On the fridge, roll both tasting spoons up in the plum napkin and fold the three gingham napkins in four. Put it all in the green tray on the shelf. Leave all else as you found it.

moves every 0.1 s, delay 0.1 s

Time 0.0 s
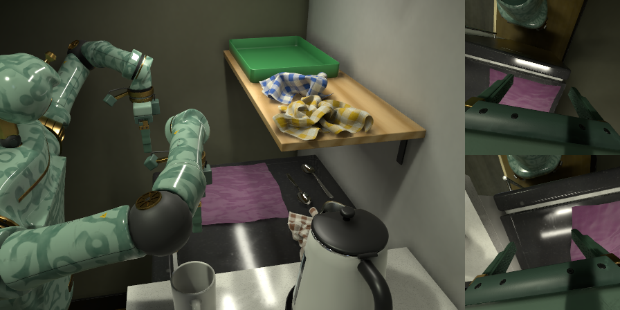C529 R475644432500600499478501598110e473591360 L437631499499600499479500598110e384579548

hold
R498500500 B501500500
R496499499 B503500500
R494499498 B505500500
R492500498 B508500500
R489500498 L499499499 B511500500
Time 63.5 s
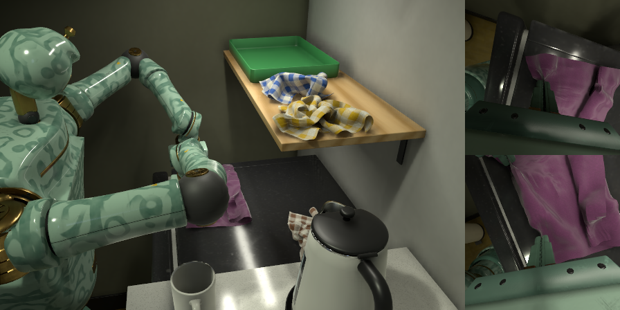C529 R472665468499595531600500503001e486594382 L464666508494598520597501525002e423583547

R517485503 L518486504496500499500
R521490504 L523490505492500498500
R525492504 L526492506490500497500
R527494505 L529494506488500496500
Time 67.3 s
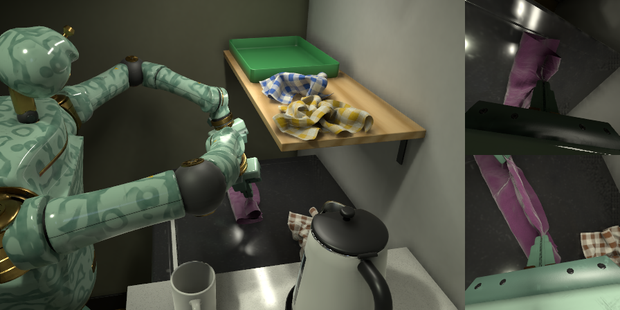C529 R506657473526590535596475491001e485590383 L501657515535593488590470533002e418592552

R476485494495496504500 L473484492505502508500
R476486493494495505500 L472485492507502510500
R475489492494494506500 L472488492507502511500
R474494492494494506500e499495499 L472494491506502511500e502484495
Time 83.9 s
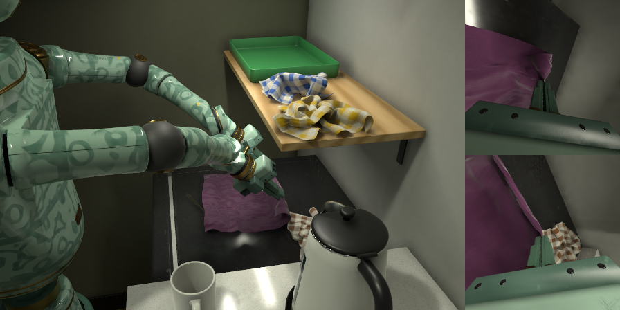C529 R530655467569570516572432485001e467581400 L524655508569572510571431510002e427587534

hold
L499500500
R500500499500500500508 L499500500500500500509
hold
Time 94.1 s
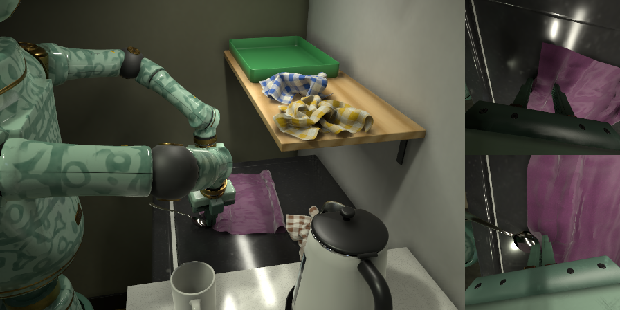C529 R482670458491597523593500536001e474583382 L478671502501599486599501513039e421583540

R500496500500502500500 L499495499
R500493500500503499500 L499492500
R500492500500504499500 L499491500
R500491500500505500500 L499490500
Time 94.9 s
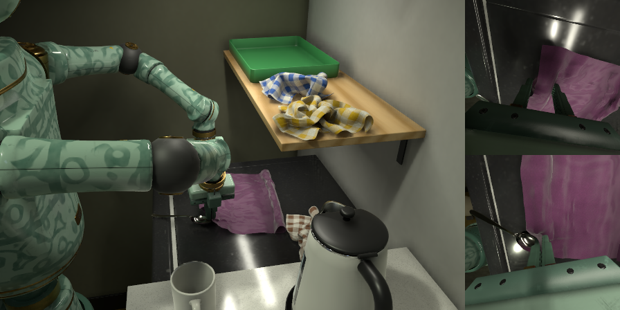C529 R482664458494597523597500526001e475579381 L477664502501599486599501513039e420580542

R500496500500502500500 L499495500
R500498500
hold
hold
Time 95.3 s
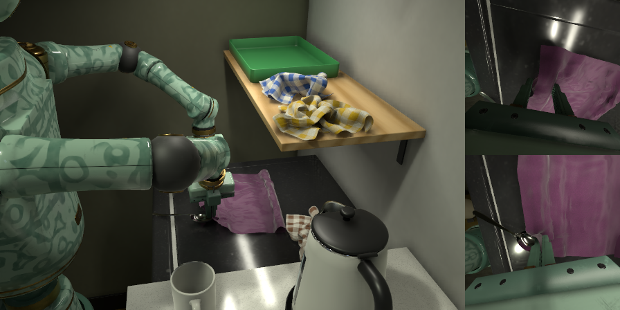C529 R482664458494597523597500524001e475578381 L477663502501599486599501513039e419579542

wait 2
L499500499
hold
L499500499500501499500
L500499500
L500499500
hold
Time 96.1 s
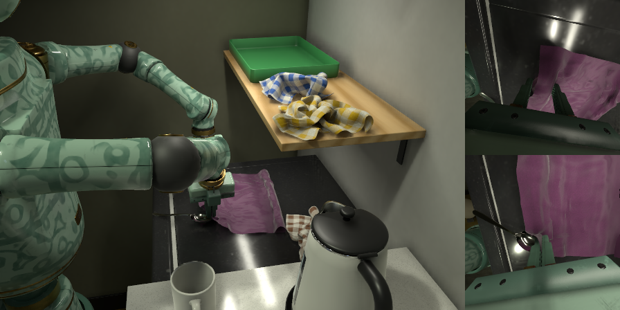C529 R482664458494597523597500524001e475578381 L477663502502599486599500512039e419579542

hold
R499495500 L499495500
R499489500 L499490500
R500484500 L499484500
R499482500 L498482499e500486502
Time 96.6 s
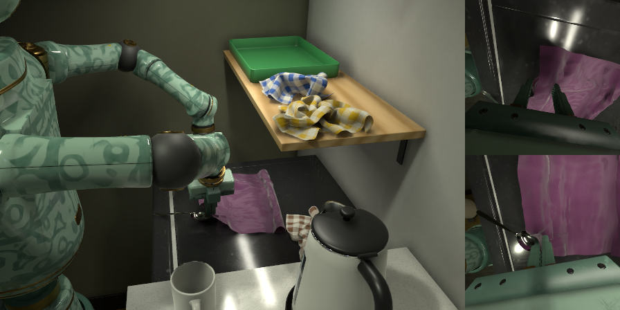C529 R482660458494597523597500524001e475576380 L477660502502599486599500512039e419578543

R499480500 L498480499e498486503
R499480500 L499480500
R499479500 L499480500
R499480500 L499480499
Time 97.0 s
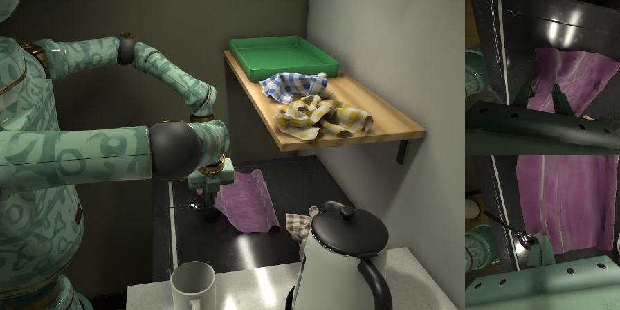C529 R482652458494597523597500525001e476571379 L476652502502599486599500512039e418573544

R499479499 L498479499
R499480499 L499480499
R499481500e500486498 L499482500
R498485500e500489499 L499484500
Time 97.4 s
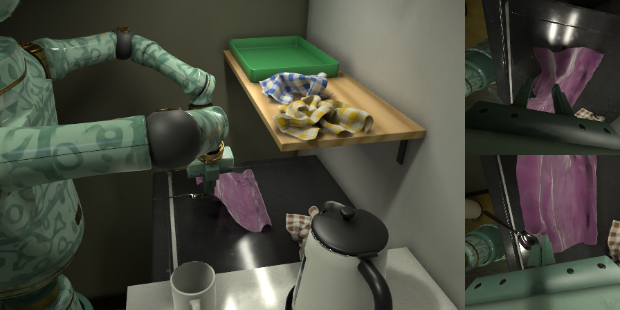C529 R482644458494597523597500524001e476565377 L476644501502599486599500512039e416569545

R499488500e500492499 L499488500
R500492500e500495498 L499492499
R500495500e499495499 L499495499
hold
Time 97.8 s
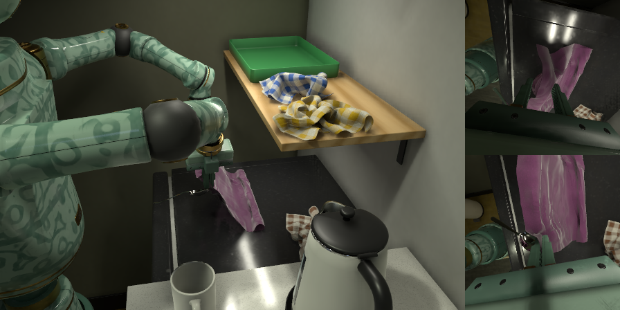C529 R482640458494597523597500524001e476562377 L476640501502599486599500512039e416567546

hold
hold
R500499500501500500500
hold
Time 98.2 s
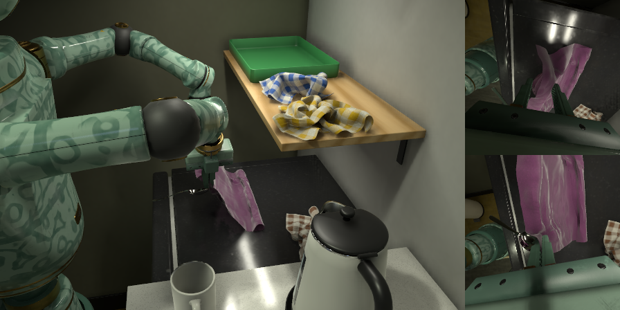C529 R482640458494597523597500524001e476562377 L476640501502599486599500512039e416567546

hold
hold
hold
R500500499500498500500 L500500499
R500500499500495500500 L500501498
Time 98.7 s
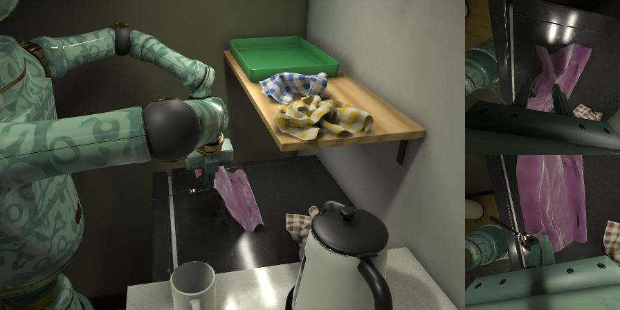C529 R482640458494597524597500526001e476562377 L476640501502599486599500512039e416567546

R501501498500493500500 L501502498
R502502497500491500500 L501503497
R502502497500490500500 L501503497
R501503497500490500500 L502503496
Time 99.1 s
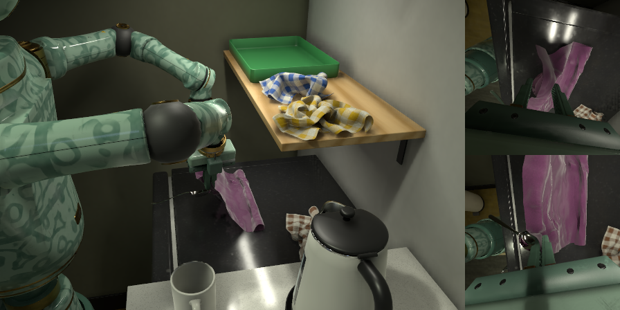C529 R482641457491597523593500537001e476563377 L477641500502599486599500512039e417567545

R501503496500490500500 L502504496
R502504496499490500500 L502505496
R502505496500490500500 L501505496
R502505496500490500500 L501505495
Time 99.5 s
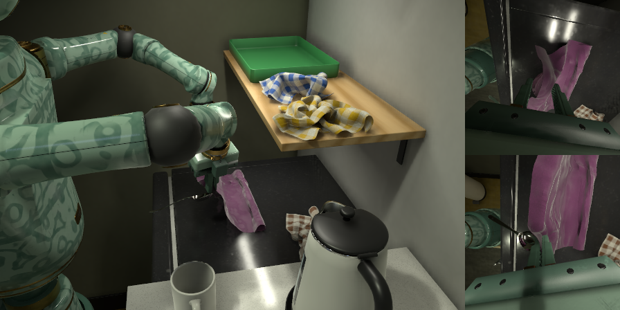C529 R483643456488597521587500550001e476565377 L477644499502599486599500512039e419569544

R502505496500490500500 L501506495
R502506496500490500500 L502506495
R502507496500490500500 L502507496
R502507495500490500500 L502507495
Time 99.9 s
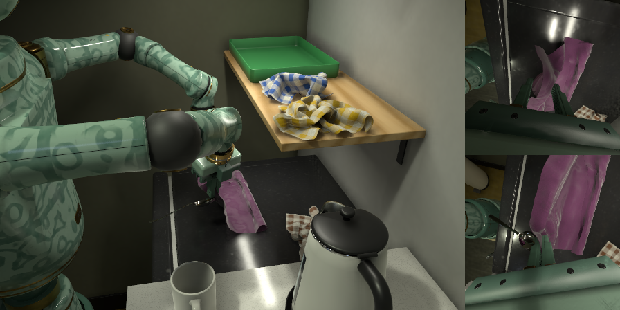C529 R484646454485597519578500562001e476567377 L478647497502599486599500512039e420570543

R502506495500491500500 L502507495
R502506495500491500500 L502507495
R502507495500490500500 L503507494
R502508495500489499500 L503507494
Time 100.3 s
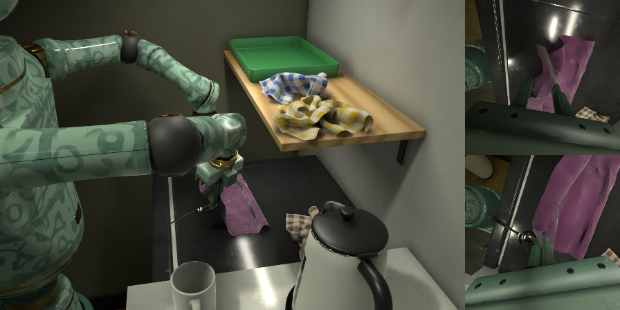C529 R485649452482597517569500572001e476569377 L479650495502599486599500512039e422572541

R502509494500489500500 L503509493
R503509493500488500500 L503510493
R503510492500488500500 L503510492
R504511492499488500500 L503511492
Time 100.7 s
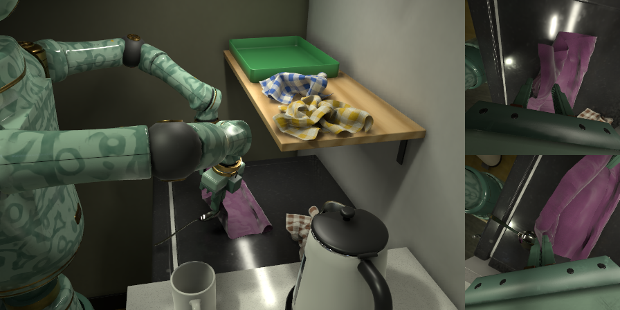C529 R487653450480597514556500583001e476572378 L481654492502599486599500512039e425574539

R503512492499489500500 L503512493
R503513494500491499500 L503512494
R502513495500494499500 L502511495
R500513496 L500511496
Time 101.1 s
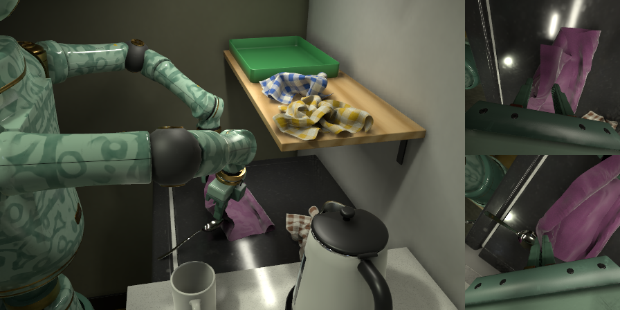C529 R488658447478597511544500590001e476575379 L482659489501599486599500512039e427578536

R500513498500499500500 L500511498
R500513499 L500512499
R499513499 L500511499
R500511499 L500509499
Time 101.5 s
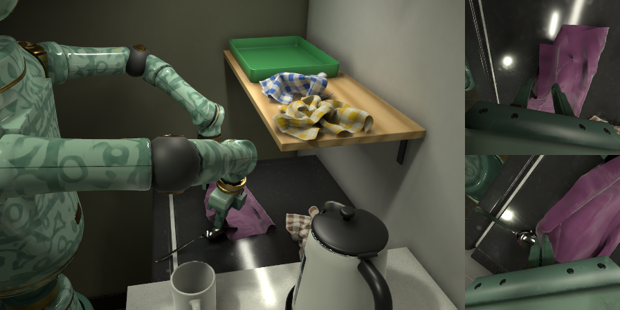C529 R488664446478597511544500590001e475579380 L482664489502599486599500512039e428581535

R500509499 L500507499
R499506500 L500505500
hold
R500500500 L499500500
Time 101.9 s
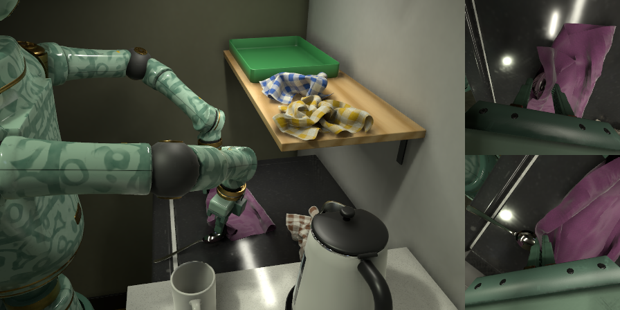C529 R488667446478597511544500590001e474581381 L482667489502599486599500512039e428582534

hold
hold
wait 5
R499500499500500500510
R499500499500500500506
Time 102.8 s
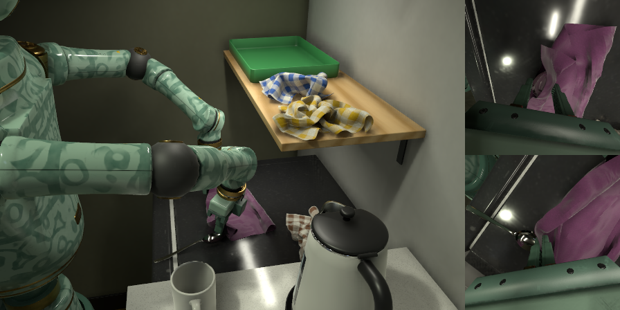C529 R488667446478597511544500590002e474581380 L482667489502599486599500512039e428582534

R500499500500500500497
R500499500
hold
R500499500
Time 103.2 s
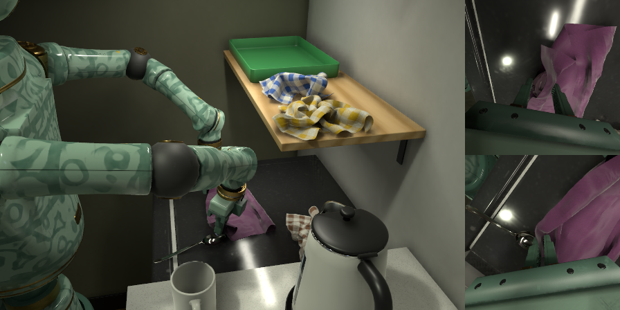C529 R488667446478597511544500590008e474581380 L482667489502599486599500512039e428582534

hold
R500498501
hold
hold
hold
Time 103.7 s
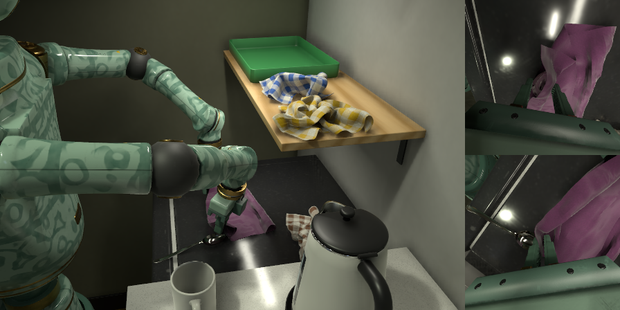C529 R488667447478597511544500590008e474581381 L482667489502599486599500512039e428582534

hold
R499499500500500500503
R499499500500500500503
R500499500500500500489
hold
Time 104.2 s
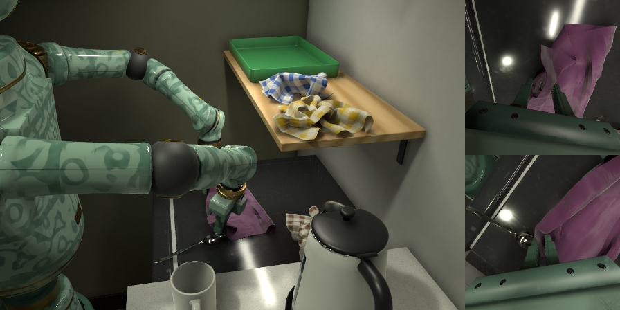C529 R488666447478597511544500590001e474581381 L482667489502599486599500512039e428582534

hold
hold
hold
hold
R499496501500504500500 L499495502
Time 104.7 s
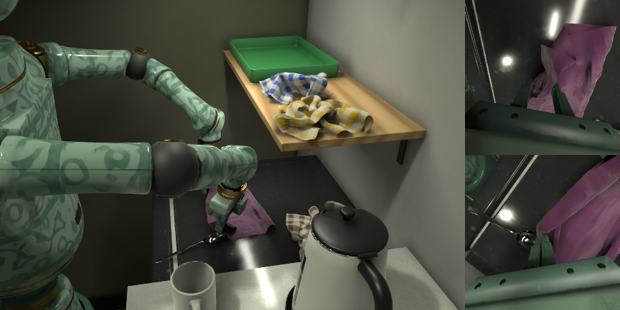C529 R488666447478597511544500590001e474581381 L482667489502599486599500512039e428582534

R498492503500508500500 L498491504
R498486505500512500500 L497486506
R497483507500514500500 L496484508
R497481508500516500500 L494481509
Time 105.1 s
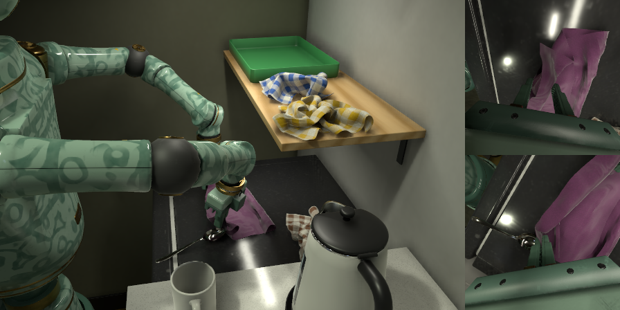C529 R488662449480597514557500582001e475578379 L481662491502599486599500512039e426579537

R496480508500516500500 L493480508
R496480507501516500500 L493480508e494485508
R495480506501515500500 L493480508e493485508
R494479506500515501500 L492479508501499501500
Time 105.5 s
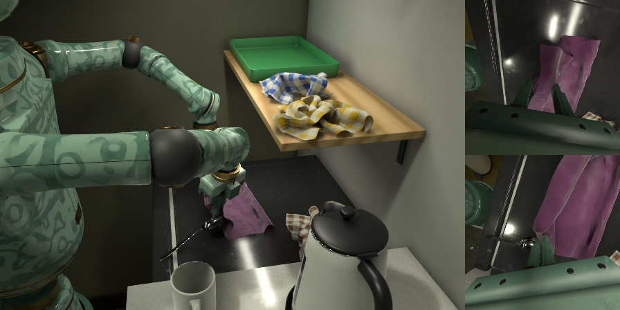C529 R486654452484597518574500567001e476573377 L479654495502599486599500512039e423574541

R494477507500515500500 L492478508
R492477507500516500500 L490478508
R491477507500518500500 L488477508501499500500
R489476507500518501500 L487476507503499500500
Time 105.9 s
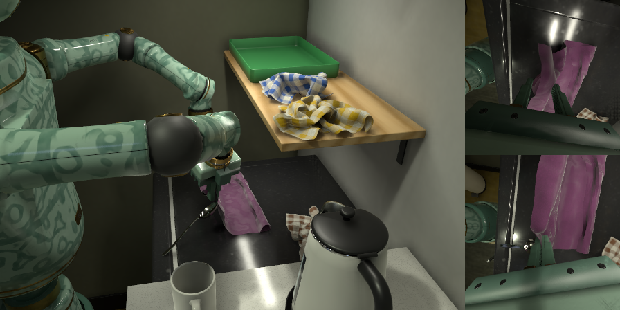C529 R483644455488597521588500548001e477566375 L475645498502599487599500513039e418569545

R488475507500517500500 L486476507503499501500
R488475506500516500500 L485475507503499501500
R487475505500514500500 L485476506502499501500
R486475504500512501500 L485476505502499501500
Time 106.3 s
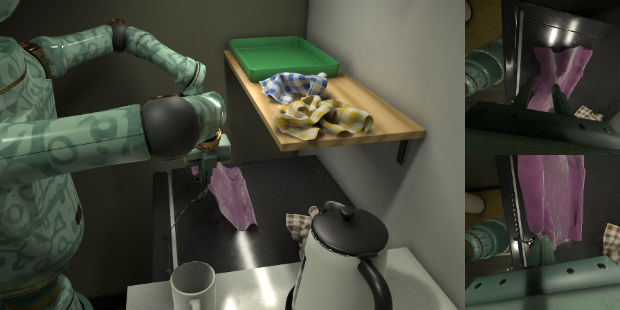C529 R478634457494597523596500526001e476559375 L469635501501600491599500515039e412563548

R486475503500509501500 L485476504
R487475503500505500500 L485476502
R487476502500502500500 L485477501
R486476501 L485477501
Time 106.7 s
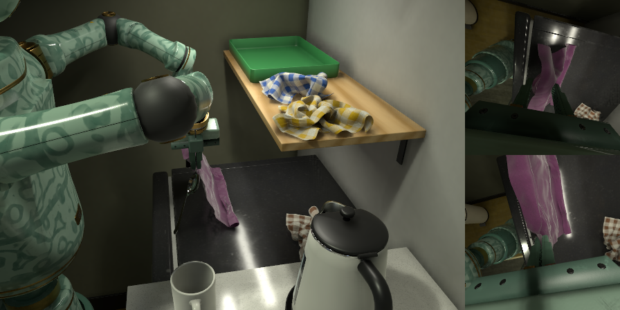C529 R473624458496597524598500518001e475552375 L463625502501600492599500515039e406559550

R485476500 L484478501
R486476500 L484478500501499500500
R485477500 L484478499
R485477499 L483477499500500501500
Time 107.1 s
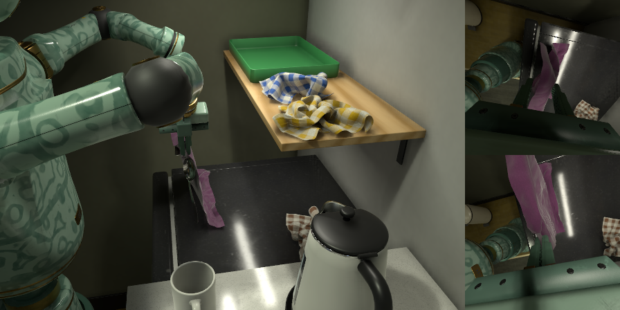C529 R467615459496597524598500518001e474546374 L457616503502600493599500516039e401555552

R484477499 L483478498
R486479498e494482497 L484480498
R487481498e495486498 L486483498
R490486498e497491497 L489487498
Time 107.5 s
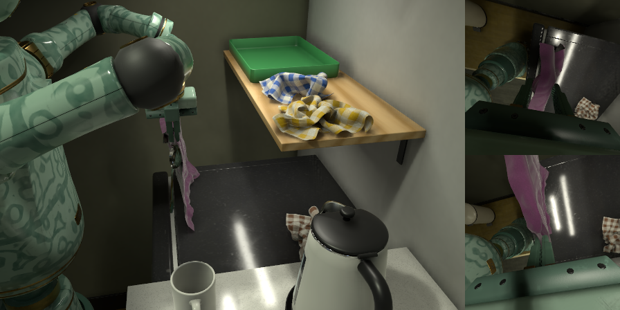C529 R461606458496597524598500518001e472539374 L450607502501600493599500516039e396552553

R493490499 L493491498
L497495499
R499498500
L499499500
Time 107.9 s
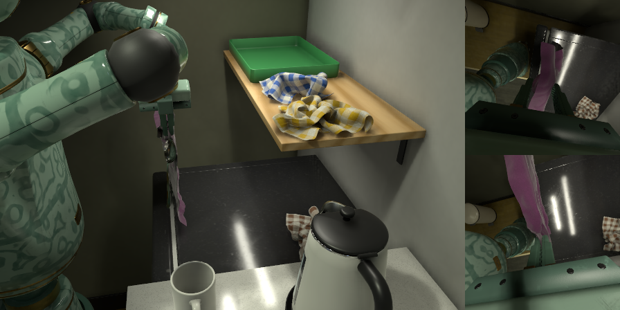C529 R460603458495597524598500518001e471538373 L448605502501600493599501516039e394551553

hold
hold
hold
hold
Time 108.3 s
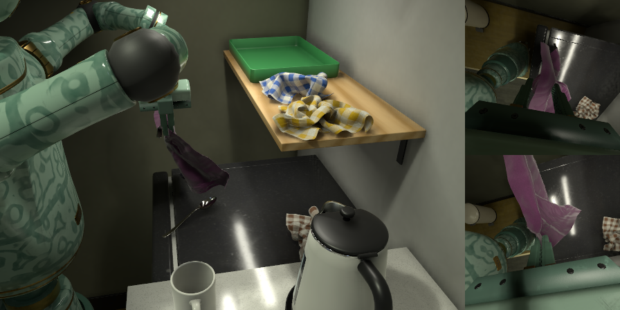C529 R460603458495597524598500518001e471538373 L448605502501600493599501516039e394551553

hold
hold
hold
hold
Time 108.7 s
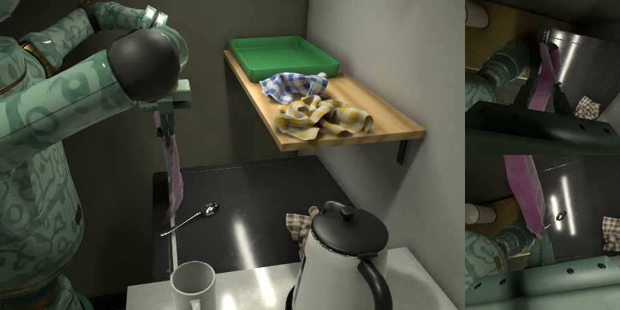C529 R460603458495597524598500518001e471538373 L448605502501600493599501516039e394551553

hold
hold
hold
hold
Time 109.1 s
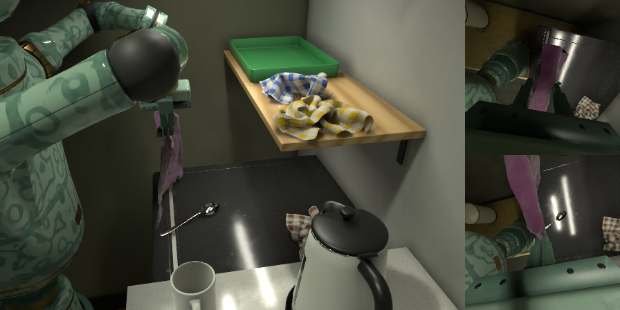C529 R460603458495597524598500518001e471538373 L448605502501600493599501516039e394551553

hold
hold
hold
hold
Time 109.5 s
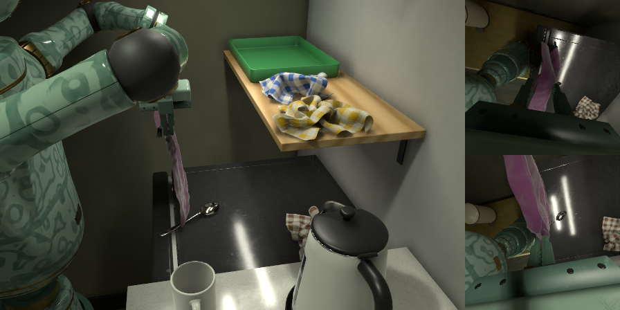C529 R460603458495597524598500518001e471538373 L448605502501600493599501516039e394551553

hold
hold
hold
hold
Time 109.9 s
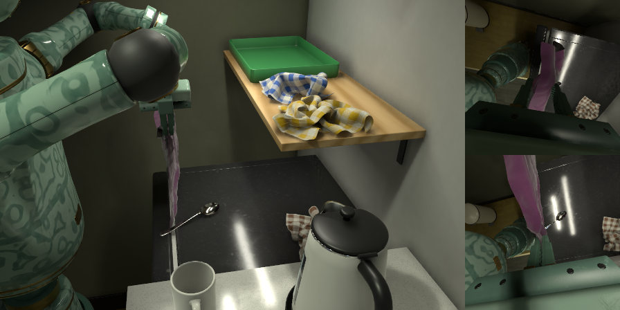C529 R460603458495597524598500518001e471538373 L448605502501600493599501516039e394551553

hold
hold
hold
hold
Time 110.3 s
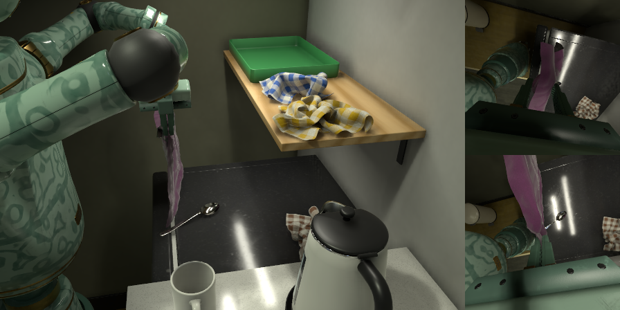C529 R460603458495597524598500518001e471538373 L448605502501600493599501516039e394551553

hold
hold
hold
hold
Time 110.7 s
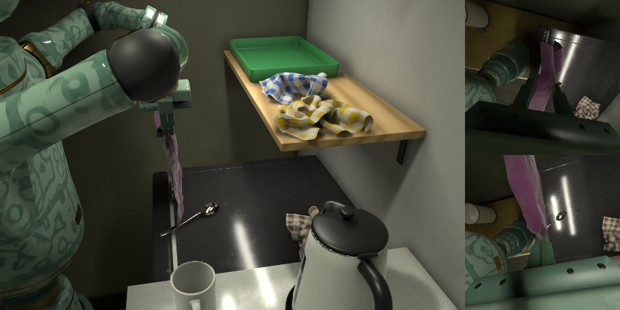C529 R460603458495597524598500518001e471538373 L448605502501600493599501516039e394551553

hold
hold
hold
hold
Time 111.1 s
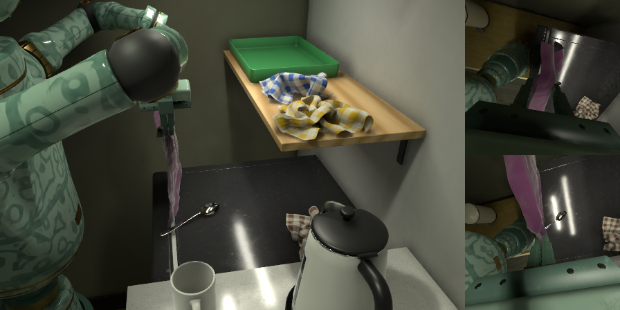C529 R460603458495597524598500518001e471538373 L448605502501600493599501516039e394551553

hold
hold
hold
hold
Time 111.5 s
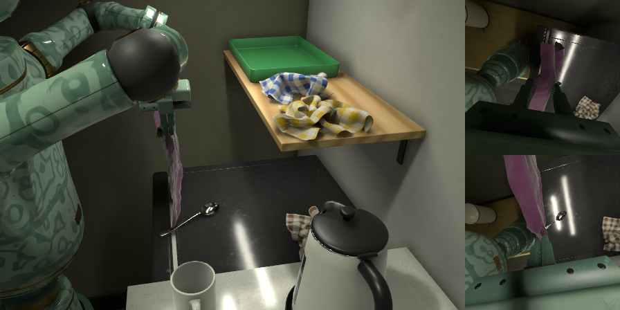C529 R460603458495597524598500518001e471538373 L448605502501600493599501516039e394551553

hold
hold
hold
hold
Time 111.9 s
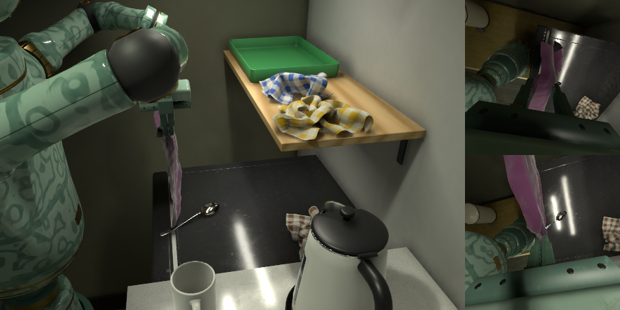C529 R460603458495597524598500518001e471538373 L448605502501600493599501516039e394551553

hold
hold
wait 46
R504503500500501499500 L504503500501500499500
R508507501 L509507501
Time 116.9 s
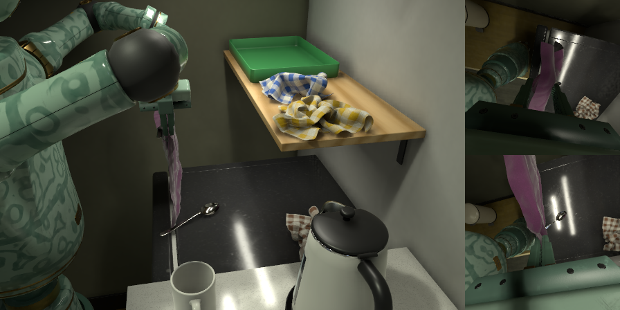C529 R460604458496597524598500517001e471538373 L449605502501600493599500516039e395551553

R514512502501501498500 L514511501502500498500
R517515502501501497500 L517513502502500497500
R518517502501501496500 L518515502502500496500
R517517503501501496500 L518516503502500496500e509503498
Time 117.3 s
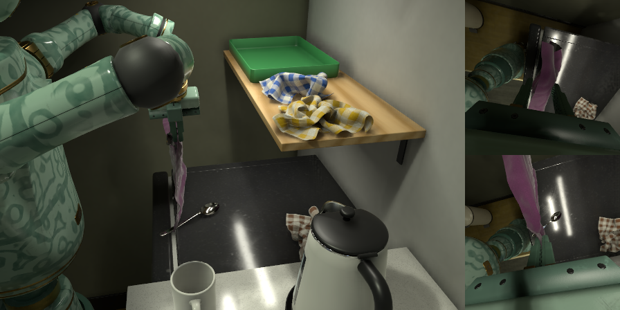C529 R467610459500597524599496516001e472541374 L456611503504600496599497516039e399553552

R517517504501501495500 L517516504502499495500
R517518503501501495500 L517517503502500495500
R516518503501501495500 L516518503502500495500
R516518503501502494500 L516518504502500494500
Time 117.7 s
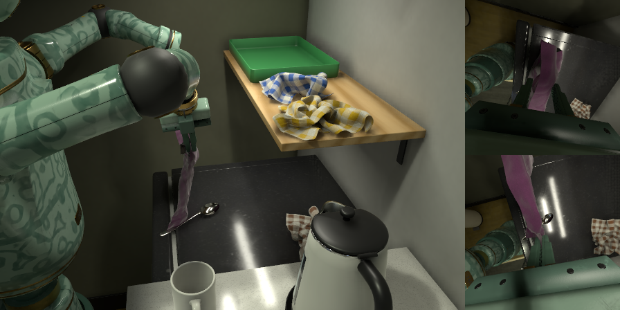C529 R474618460506596526598490515001e473545376 L463619504510599499598490516039e403556551

R516518504501502494500 L515518504501500493500
R515518503501502494500 L515518504501500493500
R515519503501501494500 L516518503501500493500
R516519503501501494500 L516518503501500494500
